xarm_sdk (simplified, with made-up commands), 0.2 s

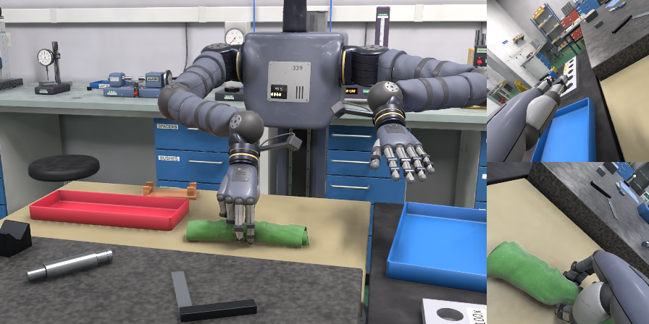R 687 46 815, 0 0 -100, 99 15 0, 21, tips 14 26 125, 24 62 126, 6 63 125, -10 41 57, -21 41 52. L 627 315 911, 29 8 -95, -92 -25 -31, 30, tips 55 -104 75, 27 -143 97, 5 -153 102, -18 -144 98, -40 -122 85. Base. Camera 1682 348 1238, -92 -29 -26, -29 96 -1
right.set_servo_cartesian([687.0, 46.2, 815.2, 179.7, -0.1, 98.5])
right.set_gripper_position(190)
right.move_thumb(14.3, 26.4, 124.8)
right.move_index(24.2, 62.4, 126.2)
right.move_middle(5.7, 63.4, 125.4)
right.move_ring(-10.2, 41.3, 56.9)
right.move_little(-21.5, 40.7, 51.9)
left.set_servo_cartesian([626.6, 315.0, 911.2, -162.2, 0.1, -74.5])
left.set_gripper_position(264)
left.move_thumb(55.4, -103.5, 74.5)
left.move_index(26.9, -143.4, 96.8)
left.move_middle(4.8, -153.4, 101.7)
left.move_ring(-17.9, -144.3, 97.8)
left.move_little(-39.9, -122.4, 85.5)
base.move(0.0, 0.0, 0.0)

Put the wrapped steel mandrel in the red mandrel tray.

right.set_servo_cartesian([686.8, 45.3, 830.0, 179.8, 0.0, 98.5])
right.set_gripper_position(55)
right.move_thumb(18.9, 62.0, 111.0)
right.move_index(21.4, 43.3, 119.2)
right.move_middle(5.2, 47.9, 118.0)
right.move_ring(-10.5, 41.5, 56.6)
right.move_little(-21.1, 40.8, 51.6)
left.set_servo_cartesian([626.7, 314.8, 911.1, -162.2, 0.1, -74.5])
left.set_gripper_position(267)
left.move_thumb(55.1, -103.6, 74.6)
left.move_index(27.2, -143.2, 96.7)
left.move_ring(-18.0, -144.4, 97.7)
left.move_little(-39.9, -122.5, 85.3)
